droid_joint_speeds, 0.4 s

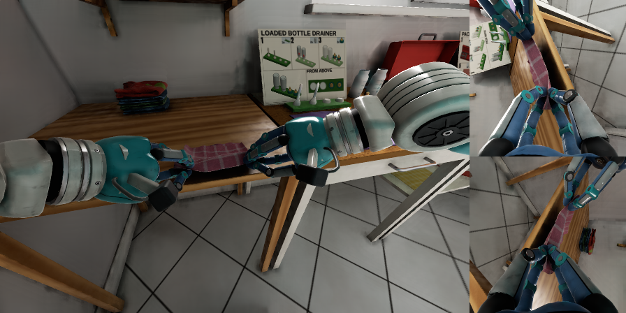R joints 23 51 -48 132 -146 44 -112, 376 -95 818, 46 69 -56, 84 -14 52, 1, tips 0 -6 125, 5 0 127, 0 9 125, -9 0 125. L joints 7 13 -36 129 13 -69 53, 382 30 816, 58 -57 -57, -80 -30 -52, 4, tips 0 8 124, 9 0 125, 0 -10 125, -8 0 124. Torso joints 391. Base. Head -11 37. Camera 162 -17 996, 78 -16 -60, -20 -98 0

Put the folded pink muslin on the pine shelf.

[0.27, -0.05, 0.23, 0.06, 0.33, 0.42, 0.41, 1.00, 0.000, 0.000, 0.000, 0.000, 0.000, 0.000, 0.000, 0.000, 0.000, 0.000, 0.000, 0.000, 0.32, -0.20, 0.29, 0.02, 0.26, -0.53, 0.25, 1.00, 0.000, 0.000, 0.000, 0.000, 0.000, 0.000, 0.000, 0.000, 0.000, 0.000, 0.000, 0.000, 0.000, 0.000, 0.000, 0.000, 0.00, 0.00]
